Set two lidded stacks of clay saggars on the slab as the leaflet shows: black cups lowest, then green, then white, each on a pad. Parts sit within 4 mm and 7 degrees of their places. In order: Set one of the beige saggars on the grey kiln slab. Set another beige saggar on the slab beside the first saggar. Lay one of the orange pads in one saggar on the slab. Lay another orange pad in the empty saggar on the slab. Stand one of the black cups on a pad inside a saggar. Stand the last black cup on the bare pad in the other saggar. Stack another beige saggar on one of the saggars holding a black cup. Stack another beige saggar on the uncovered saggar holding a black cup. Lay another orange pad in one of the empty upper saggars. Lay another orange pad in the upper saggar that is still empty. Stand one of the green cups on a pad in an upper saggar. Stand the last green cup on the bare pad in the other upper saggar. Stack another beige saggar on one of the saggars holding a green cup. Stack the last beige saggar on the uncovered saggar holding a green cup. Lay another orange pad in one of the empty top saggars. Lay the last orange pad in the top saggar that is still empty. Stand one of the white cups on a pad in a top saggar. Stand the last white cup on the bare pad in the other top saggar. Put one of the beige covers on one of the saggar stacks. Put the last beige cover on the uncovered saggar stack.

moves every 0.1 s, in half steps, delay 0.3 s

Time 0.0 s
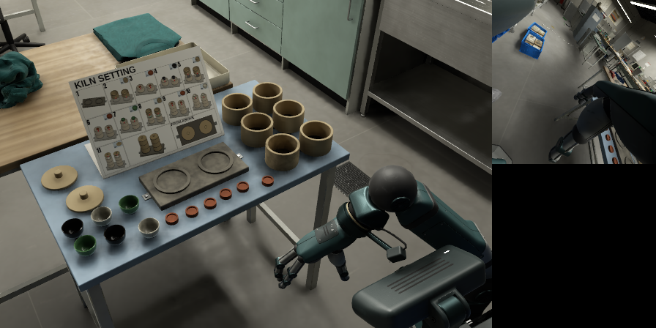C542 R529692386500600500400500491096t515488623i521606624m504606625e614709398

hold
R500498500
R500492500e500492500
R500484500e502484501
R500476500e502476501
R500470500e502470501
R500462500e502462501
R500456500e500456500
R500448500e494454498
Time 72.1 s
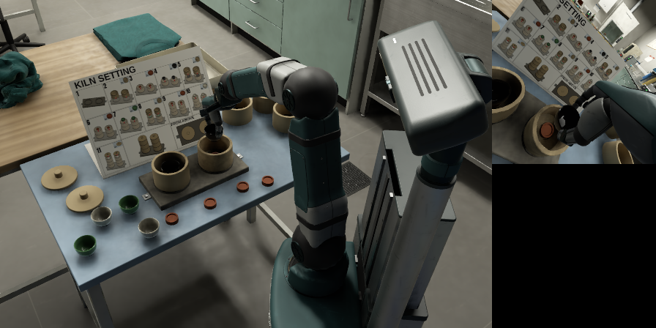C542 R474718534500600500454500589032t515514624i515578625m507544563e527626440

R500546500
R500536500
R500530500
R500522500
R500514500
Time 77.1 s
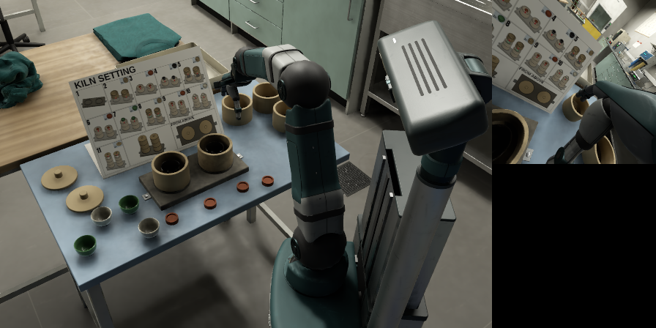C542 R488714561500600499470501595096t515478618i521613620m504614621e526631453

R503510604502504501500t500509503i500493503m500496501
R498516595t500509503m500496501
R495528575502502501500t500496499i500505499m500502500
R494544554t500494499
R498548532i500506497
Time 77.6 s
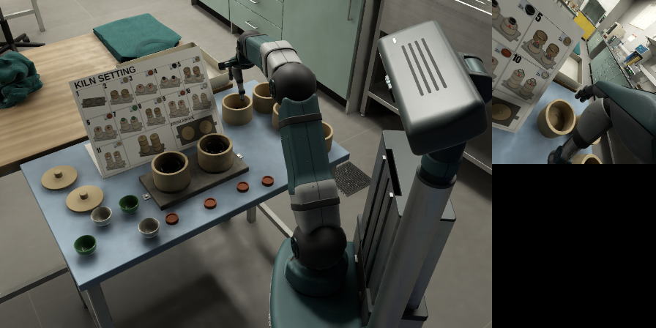C542 R491716588500600499476501597096t515485620i521607622m504611622e523644475

R500544516
R501532504
R500522500
R500512500
Rt500500499
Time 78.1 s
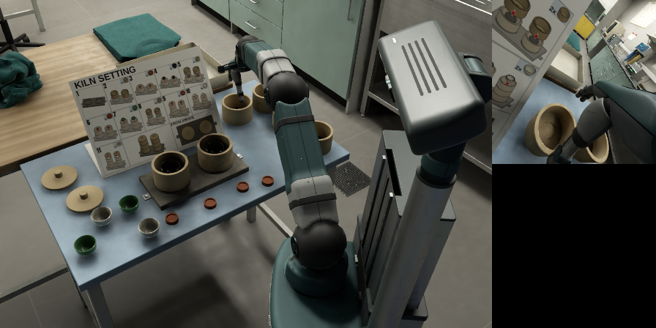C542 R490726598500600500477500597096t515481620i521612620m504613622e521657486

hold
hold
hold
hold
R501508498
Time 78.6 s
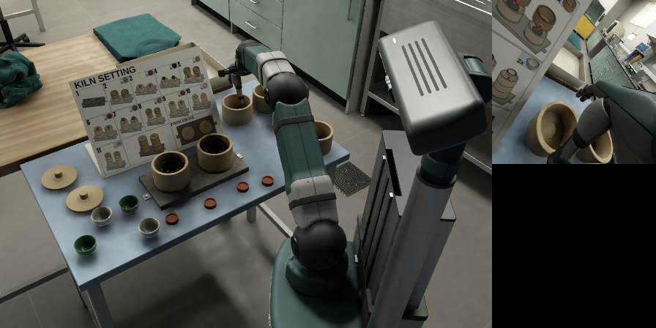C542 R490729598500600500477500597096t515481619i521612620m504613622e521658487

R501518498
R501534498
R500546500
R501548498
R500540500
R500526500500500500500
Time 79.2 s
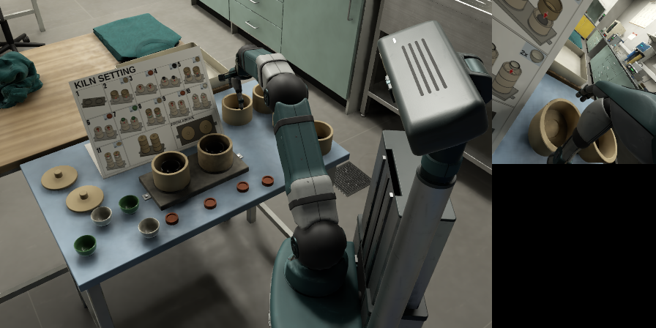C542 R490734598500600500477500597096t515481619i521612620m504613621e521658487

R500518500t500503502i500496502m500494503
R500510500t500510505i500491505m500488504
R500506500i500491505m500488503
Rt500506503i500491504m500489502
Rt501500500i500498501m500499501
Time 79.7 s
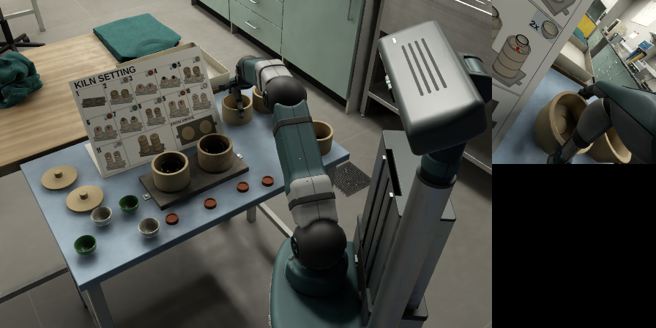C542 R490742598500600500477500597096t515482620i521611621m504611623e520661489

Rt501512503i500491503m500497501
Rt501526505i499485504m500494501
Rt500533505i499480504m500490500
Rt500528504i499479505m500489501
Rt500525503m500487500
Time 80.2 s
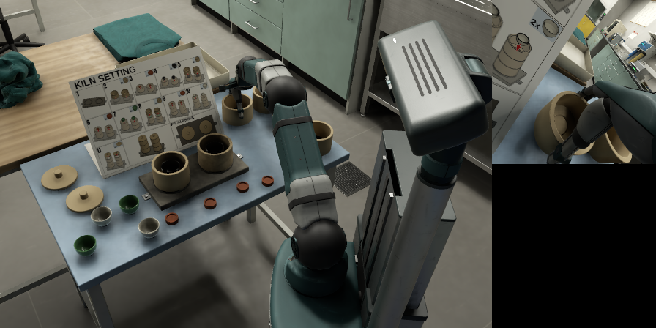C542 R490742598500600501477499597096t515484621i521609623m504603626e520661489

hold
Rt500523503i500478505
R500500500t499522503i500479505
R501496498
R501488498
R501476498
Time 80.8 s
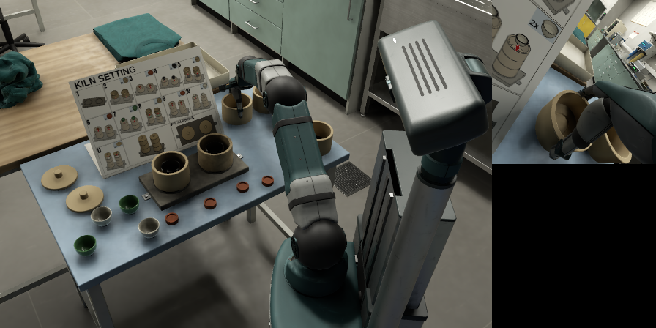C542 R490742598500600500477500597096t516490623i521609622m504605625e520661489

R505454495
R510436484
R521418468500502500500
R530412450500504500500
R528414439
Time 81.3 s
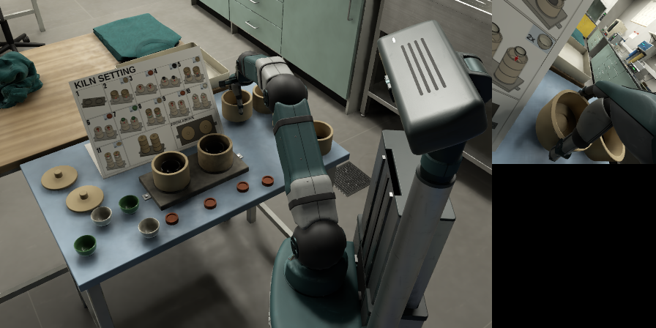C542 R490736597500600500477500597096t515489623i521609622m504605625e520659488

R521422437
R508434438
R494448438498496499500
R472464435498492499500
R455476428500488500500t498523502i499477505
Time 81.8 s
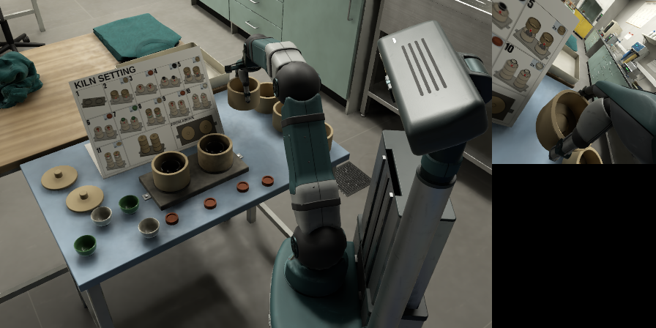C542 R496716584500600501478499598096t515489623i521609622m504605625e525643474

R443482419500486500500
R434484412500484500500
R428488411498482499500t498520502m500483501
R426490412498482499500
R424492412500480500500
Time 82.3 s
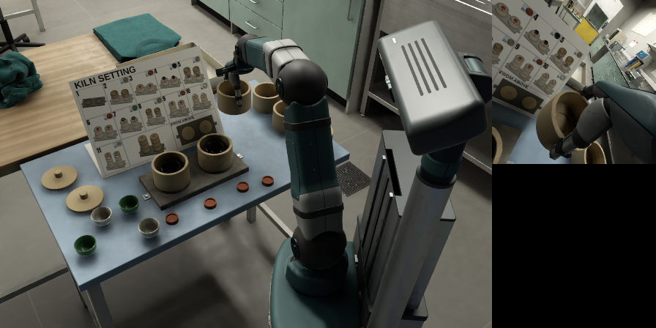C542 R487709565500600501470499595096t515491623i521610622m504606625e525633459

R424492412500480500500
R424492412498480499500
R424492412498478499500
R422494411500478500500
R422494411499478502500
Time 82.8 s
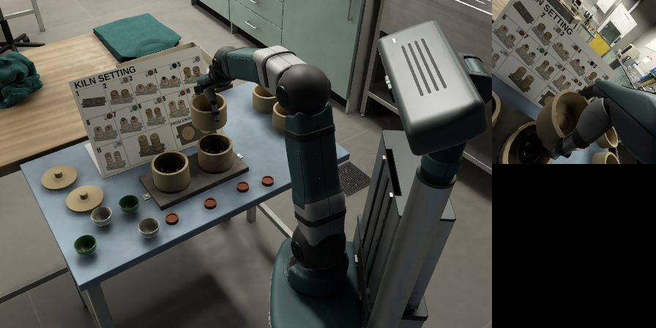C542 R469707543500600501453500588096t515491623i521610622m504606625e525628445

R427494417499480502500
R435498425498480499500
R446508438498484499500t497519502i500476506
R457524451500488500500
R471534470499492502500
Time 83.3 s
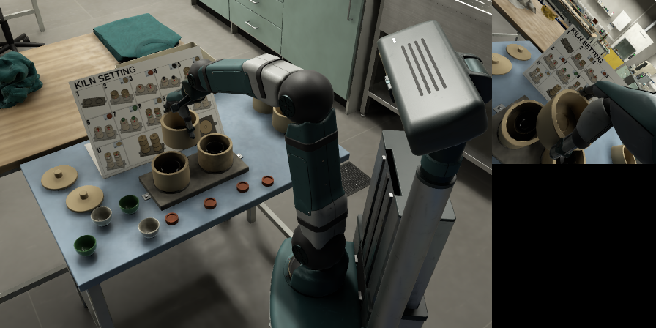C542 R453706523500600500439500579096t515491623i521610622m504606625e525626436

R486534484
R493526494
R497516497
hold
R500500500
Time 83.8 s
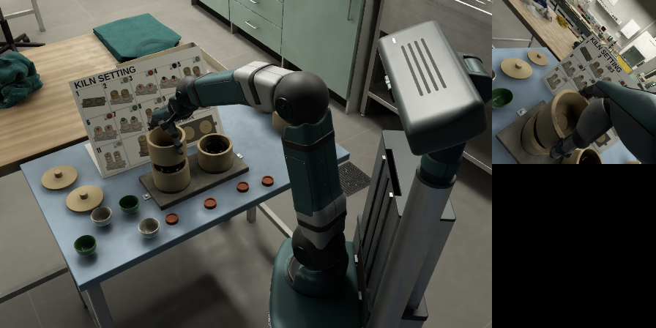C542 R443713513500600500431500572096t515491623i522610622m504606625e523626435

Rt497518502i499474506
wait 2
R502502499
R503508497500498500500
R503514497
R503514497
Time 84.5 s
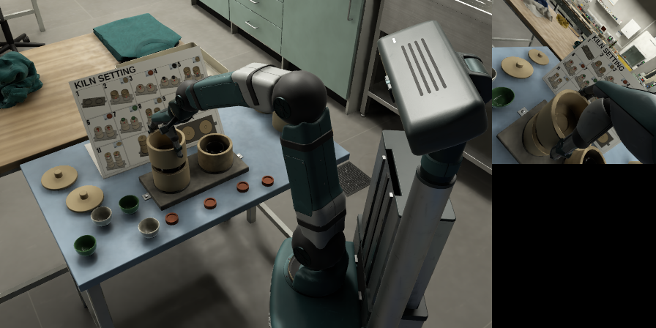C542 R443715512500600500431500572096t514490623i522610622m504606625e522626436

R502512499500500500500
R500510500t498512502i499481505m500487501
R500506500t499504501i500494503m500495501
R500502500t500499500i500501499m500501499
Rt500498500i500502498m500503498
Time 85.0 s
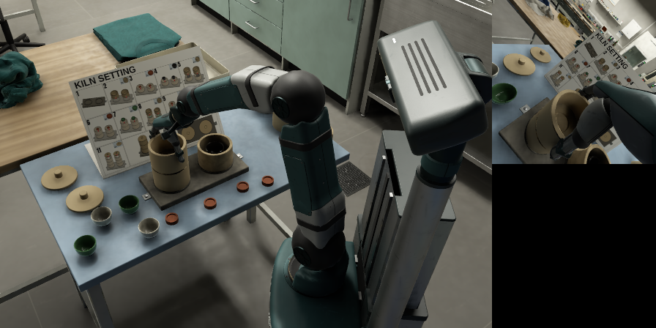C542 R444719512500600500431500572096t514490623i522610622m504606625e521626437

Rt500497499i500504497m500505497
Rt501492497i500506496m500507496
Rt501493496
Ri499501499m500503499
Rt500499499i499497503m500499501
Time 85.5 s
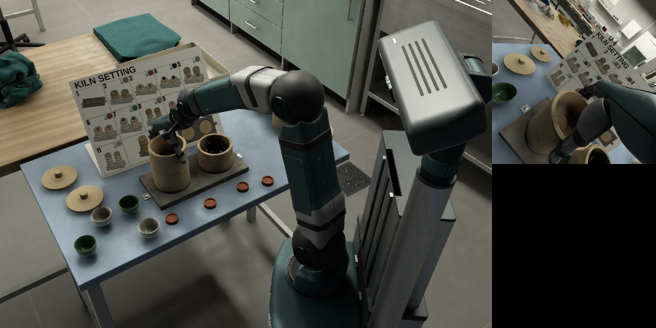C542 R444720512500600500431500572096t514485622i522613620m505609623e521626437

Rt500501500i500495503
R500492500
R500480500
R501458498t500501500
R502440501
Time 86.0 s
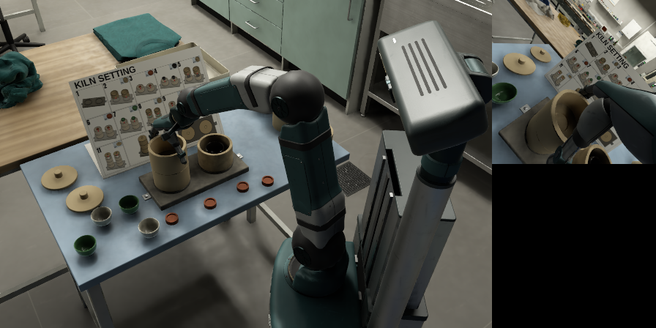C542 R444720512500600500431500572096t515479619i521615619m505614621e521626437

R509430506500502500500
R521432516500506500500
R537452531500510500500
R554474545500516500500
R569496560500520500500
